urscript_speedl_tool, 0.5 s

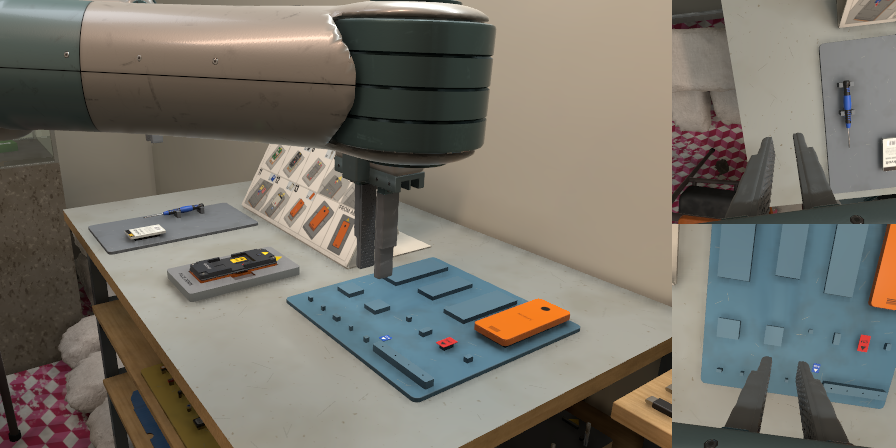R 53 312 736, 0 100 0, 56 1 -83, 29. L -398 244 1283, 1 100 0, 58 -1 -82, 23. Base. Camera 402, 0 33 94, 100 0 0

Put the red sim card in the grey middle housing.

speedl(in_tool([0.050, 0.183, 0.049, -0.01, 0.00, 0.00]), a=5) # right
rq_move(208) # right
speedl(in_tool([0.000, 0.000, 0.000, 0.00, 0.00, 0.00]), a=5) # left
rq_move(210) # left
set_base([0.000, 0.000, 0.000])
